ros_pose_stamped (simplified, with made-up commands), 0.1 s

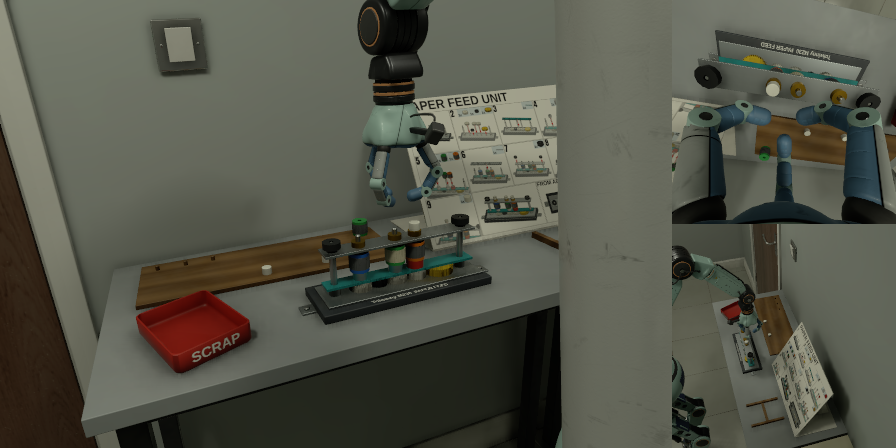R 424 49 139, 0 0 -100, 37 93 0, 31, tips 0 -24 132, 20 12 132, -20 12 133. Base. Camera -199 371 357, 89 -31 -34, -36 -93 -7
pose: {position: {x: 0.4245, y: 0.0486, z: 0.1388}, orientation: {x: 0.186, y: 0.982, z: 0.000, w: 0.002}}
gripper: {position: 0.0313}
thumb: {thumb_x: 0.0000, thumb_y: -0.0241, thumb_z: 0.1321}
index: {index_x: 0.0204, index_y: 0.0116, index_z: 0.1324}
middle: {middle_x: -0.0201, middle_y: 0.0119, middle_z: 0.1326}
base: {forward: 0.0000, left: 0.0000, turn_left: 0.000}

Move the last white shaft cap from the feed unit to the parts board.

pose: {position: {x: 0.4022, y: 0.0341, z: 0.1338}, orientation: {x: 0.152, y: 0.988, z: -0.002, w: -0.002}}
gripper: {position: 0.0317}
thumb: {thumb_x: 0.0000, thumb_y: -0.0240, thumb_z: 0.1321}
index: {index_x: 0.0207, index_y: 0.0117, index_z: 0.1325}
middle: {middle_x: -0.0201, middle_y: 0.0120, middle_z: 0.1327}
